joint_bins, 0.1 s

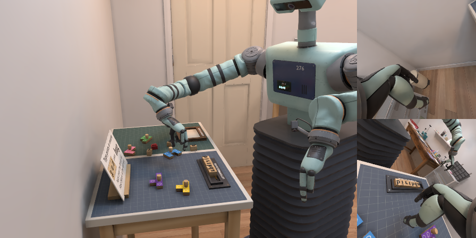R joints 63 44 -46 76 133 -100 -42, 522 -145 82, 0 1 -100, -32 95 0, 26, tips 13 12 105, 12 66 106, 5 37 62. L joints 69 93 -76 132 69 -82 119, 446 338 121, 0 0 -100, -91 -42 0, 26, tips 12 -13 104, 12 -66 105, 5 -36 62. Torso joints 232. Base. Camera 975 688 497, -46 -83 -31, -87 49 -4

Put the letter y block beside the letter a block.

120 139 134 133 115 148 143 84 128 128 128 128 128 128 128 128 128 128 128 128 128 128 128 128 81 128 128 128 128 128 128 128 128 128 128 128 128 128
